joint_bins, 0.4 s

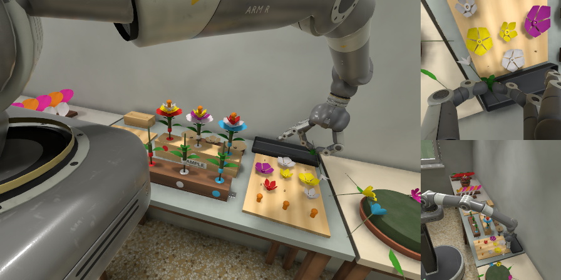R joints 42 75 16 43 -34 77 -121, 675 -423 97, 3 7 -100, 39 92 8, 7, tips 0 -18 158, 30 115 165, 0 12 160, -30 113 166. Torso joints 841. Base. Camera -23 -204 451, 85 19 -49, 27 -96 8

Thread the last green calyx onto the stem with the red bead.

127 127 128 130 128 126 130 0 128 128 128 128 128 128 128 128 128 128 128 128 128 128 128 128
